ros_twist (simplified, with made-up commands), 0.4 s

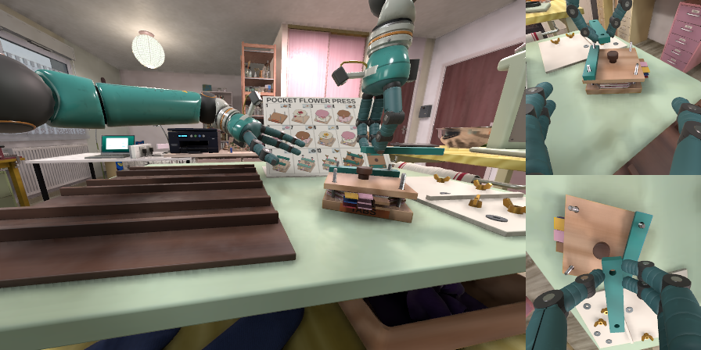R 527 -166 909, 0 -1 -100, 100 -7 0, 18, tips 0 -19 145, 12 17 146, -12 17 146. L 561 -9 888, -31 -85 -43, -93 37 -7, 126, tips 0 79 143, 12 -77 144, -12 -77 144. Base. Camera 184 8 926, 97 9 -23, 9 -100 0

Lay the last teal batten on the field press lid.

right_twist: {linear: {x: -0.060, y: 0.150, z: -0.029}, angular: {x: 0.01, y: 0.00, z: -0.59}}
right_gripper: {position: 0.004}
right_thumb: {thumb_x: 0.000, thumb_y: 0.000, thumb_z: 0.000}
right_index: {index_x: 0.000, index_y: 0.000, index_z: 0.000}
right_middle: {middle_x: 0.000, middle_y: 0.000, middle_z: 0.000}
left_twist: {linear: {x: 0.000, y: 0.000, z: 0.000}, angular: {x: 0.00, y: 0.00, z: 0.00}}
left_gripper: {position: 0.126}
left_thumb: {thumb_x: 0.000, thumb_y: 0.000, thumb_z: 0.000}
left_index: {index_x: 0.000, index_y: 0.000, index_z: 0.000}
left_middle: {middle_x: 0.000, middle_y: 0.000, middle_z: 0.000}
cmd_vel: {linear: {x: 0.000, y: 0.000}, angular: {z: 0.000}}
